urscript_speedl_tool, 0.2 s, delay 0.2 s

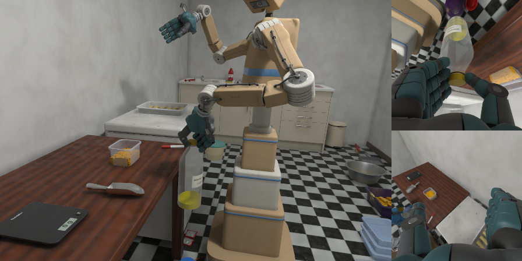R -144 -114 1720, -70 58 -42, -53 -3 85, 156, tips 0 -96 181, 43 93 184, 14 93 184, -14 93 184, -43 93 184. L 1 384 1155, -21 87 46, -91 0 -41, 33, tips 0 32 179, 43 -26 184, 14 -26 184, -14 -26 184, -43 -26 184. Camera 1286, 1 27 96, 100 -3 0

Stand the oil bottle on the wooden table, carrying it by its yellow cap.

speedl(in_tool([0.074, 0.002, -0.052, 0.00, 0.00, 0.00]), a=5) # right
rq_move(0) # right
set_thumb([0.000, 0.000, 0.000]) # right
set_index([0.000, 0.000, 0.000]) # right
set_middle([0.000, 0.000, 0.000]) # right
set_ring([0.000, 0.000, 0.000]) # right
set_little([0.000, 0.000, 0.000]) # right
speedl(in_tool([-0.044, 0.003, -0.078, 0.00, 0.00, 0.00]), a=5) # left
rq_move(226) # left
set_thumb([0.000, 0.000, 0.000]) # left
set_index([0.000, 0.000, 0.000]) # left
set_middle([0.000, 0.000, 0.000]) # left
set_ring([0.000, 0.000, 0.000]) # left
set_little([0.000, 0.000, 0.000]) # left
